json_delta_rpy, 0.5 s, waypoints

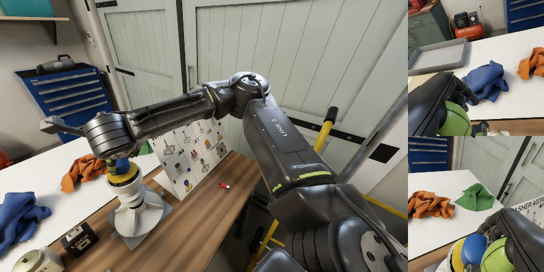R 504 -45 1074, 25 30 -92, 83 -56 4, 29, tips 11 17 124, 14 76 125, 6 45 63, -10 43 56, -22 42 51. L 503 248 1062, 20 -28 -94, -82 -57 -1, 18, tips 15 -23 124, 15 -70 126, 6 -43 74, -10 -41 66, -22 -39 60. Base. Head -37 35. Camera 95 -50 1401, 65 -49 -58, -60 -80 0

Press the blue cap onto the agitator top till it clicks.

{"right": {"position": {"x": -1.2, "y": -2.2, "z": -0.6}, "rotation": {"roll": -0.1, "pitch": 0.2, "yaw": -1.2}, "grip": 0.14, "thumb": {"thumb_x": 11.2, "thumb_y": 40.0, "thumb_z": -12.7}, "index": {"index_x": 6.2, "index_y": -37.9, "index_z": -13.5}, "middle": {"middle_x": 0.0, "middle_y": 0.0, "middle_z": -0.1}, "ring": {"ring_x": -0.3, "ring_y": -0.5, "ring_z": 0.4}, "little": {"little_x": 0.7, "little_y": -0.9, "little_z": 0.8}}, "left": {"position": {"x": -0.3, "y": -0.1, "z": 0.0}, "thumb": {"thumb_x": -0.1, "thumb_y": -0.1, "thumb_z": 0.0}, "index": {"index_x": -0.3, "index_y": 0.3, "index_z": 0.0}, "middle": {"middle_x": -0.2, "middle_y": -0.4, "middle_z": -0.3}, "ring": {"ring_x": 0.0, "ring_y": -0.1, "ring_z": 0.1}, "little": {"little_x": 0.2, "little_y": 0.1, "little_z": 0.0}}, "base": {"forward": -0.1, "left": -0.1, "turn_left": 0.0}}
